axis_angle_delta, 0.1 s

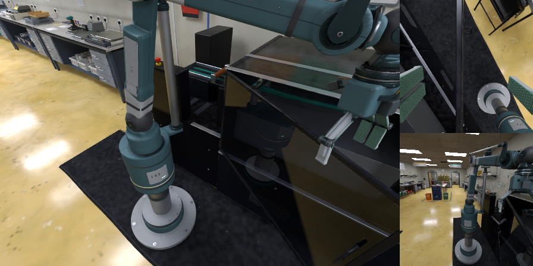R 767 384 1262, 13 -3 -99, -15 -99 1, 164. Camera 875 -155 1660, -65 40 -65, 53 85 -1

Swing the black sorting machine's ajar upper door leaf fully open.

position: 0.8 0.9 -1.0; rotation: 0.80 -0.57 0.19 0.8; gripper: 16.4
